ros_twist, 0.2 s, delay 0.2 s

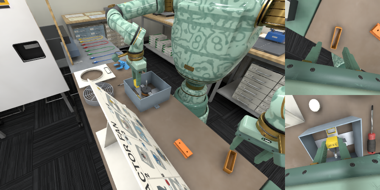R 434 -109 119, 0 -1 -100, -25 -97 1, 29. L 406 372 89, 0 0 -100, 16 -99 0, 56. Base. Camera 759 293 491, -50 -55 -67, -74 68 -1

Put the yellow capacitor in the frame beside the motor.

right_twist: {linear: {x: 0.000, y: -0.003, z: -0.087}, angular: {x: 0.00, y: 0.00, z: 0.00}}
right_gripper: {position: 0.000}
left_twist: {linear: {x: 0.000, y: 0.000, z: 0.000}, angular: {x: 0.00, y: 0.00, z: 0.00}}
left_gripper: {position: 0.056}
cmd_vel: {linear: {x: 0.000, y: 0.000}, angular: {z: 0.00}}
